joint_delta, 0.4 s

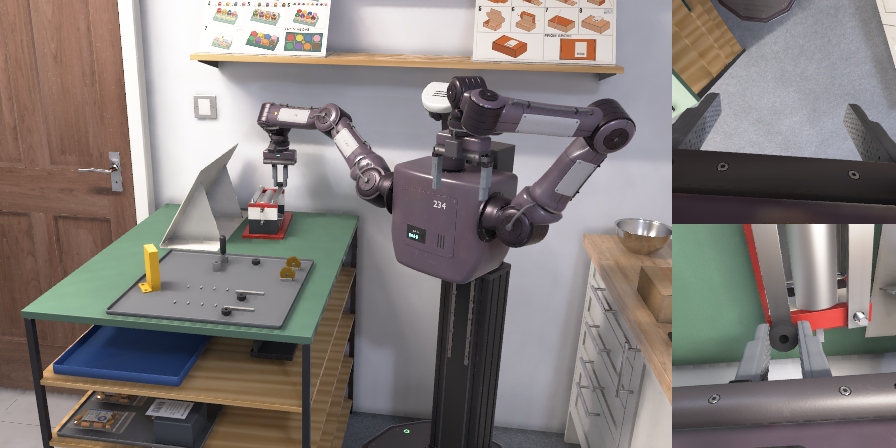R joints 30 126 -88 45 -77 58 161, -52 -785 143, 0 0 -100, 59 -81 0, 23. L joints 8 146 28 111 82 115 -63, 259 164 384, 0 0 -100, 0 100 0, 110. Torso joints 631. Base. Camera 1447 940 779, -68 -66 -33, -70 72 2

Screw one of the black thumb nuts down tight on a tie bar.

R498500499501501502496519 L500501500500500500500500 B500500500
